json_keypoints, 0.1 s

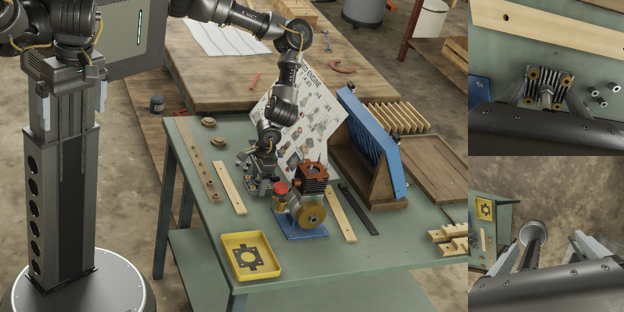R 477 -352 1391, 0 0 -100, 0 -100 0, 110. L 374 416 815, 0 0 -100, -89 46 0, 73. Base. Camera 1392 -956 2086, -52 63 -57, 69 71 15
{"right": {"points": [477.0, -352.0, 1510.8, 477.0, -287.0, 1390.8, 476.9, -417.0, 1390.7]}, "left": {"points": [374.0, 416.3, 934.7, 332.4, 437.8, 814.7, 415.4, 395.0, 814.6]}, "base": [0.0, 0.0, 0.000]}

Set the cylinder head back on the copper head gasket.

{"right": {"points": [477.0, -352.0, 1510.8, 477.0, -287.0, 1390.8, 477.0, -417.0, 1390.7]}, "left": {"points": [374.2, 416.3, 936.5, 337.2, 435.5, 816.5, 411.2, 397.4, 816.5]}, "base": [0.1, 0.0, 0.000]}
